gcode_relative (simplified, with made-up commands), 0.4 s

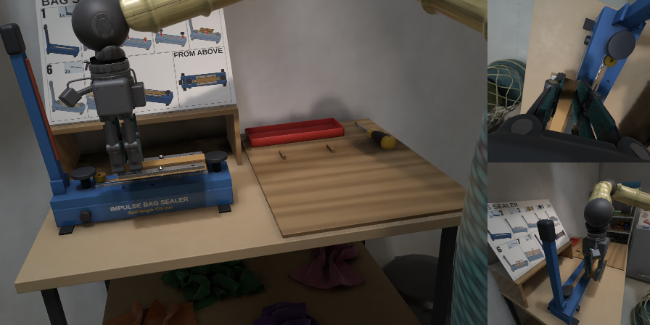R 761 44 137, 1 -1 -100, 80 -60 1, 24. Base. Camera 81 422 435, 66 -64 -40, -72 -69 -7

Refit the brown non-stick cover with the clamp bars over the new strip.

G91 G1 X25.6 Y-6.7 Z-2.6 A0.0 B-0.1 C-0.5 S0.0
